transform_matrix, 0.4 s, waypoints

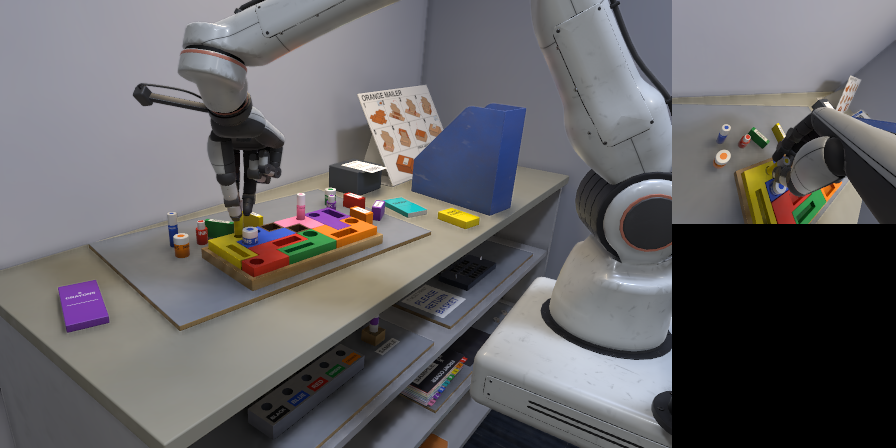R 641 152 854, 0 -1 -100, 49 -87 1, 6, tips 21 52 176, 34 79 178, 9 79 178, -15 61 79, -31 60 72. Base. Camera 13 748 1158, 53 -76 -36, -81 -58 3
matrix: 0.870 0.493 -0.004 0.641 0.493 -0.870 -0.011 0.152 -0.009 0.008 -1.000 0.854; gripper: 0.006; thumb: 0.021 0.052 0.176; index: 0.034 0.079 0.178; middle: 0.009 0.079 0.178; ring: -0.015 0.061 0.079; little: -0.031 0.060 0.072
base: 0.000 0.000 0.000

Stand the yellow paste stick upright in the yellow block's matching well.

matrix: 0.865 0.501 0.007 0.641 0.501 -0.865 -0.035 0.151 -0.012 0.034 -0.999 0.850; gripper: 0.000; thumb: 0.022 0.064 0.173; index: 0.032 0.072 0.176; middle: 0.008 0.074 0.175; ring: -0.015 0.062 0.079; little: -0.030 0.059 0.072
